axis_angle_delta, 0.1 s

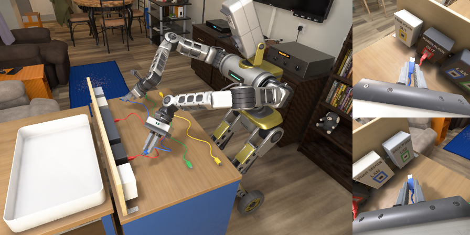R 603 -280 885, 60 -48 -64, -63 -78 0, 14. L 640 148 891, 67 36 -64, 47 -88 0, 14. Base. Camera 850 802 1543, -37 -72 -59, -89 45 1

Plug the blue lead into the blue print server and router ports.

right position: 1.6 2.1 -0.1; rotation: 0.00 0.00 1.00 18.5; gripper: 0.0
left position: 0.5 -5.9 -0.6; rotation: -0.03 0.01 -1.00 16.5; gripper: 0.0
base: 0.0 0.0 0.0
